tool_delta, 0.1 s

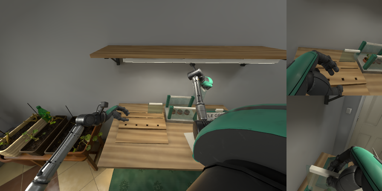R 447 370 632, 20 86 46, 98 -20 -5, 8, tips 15 33 125, 24 56 126, 7 56 125, -10 42 58, -22 41 52. L -97 432 388, 76 65 9, 12 0 -99, 30, tips 15 -24 124, 24 -69 125, 6 -69 125, -10 -40 66, -22 -39 60. Base. Head -31 36. Camera 695, 0 58 81, 100 0 0

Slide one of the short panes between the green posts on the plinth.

R500505504498500501492t502509498i500496498m500497499r500500500l501499501 L500500500500500500499t500500500i500500500m500500500r499500500l500500500 B500500500 E500500
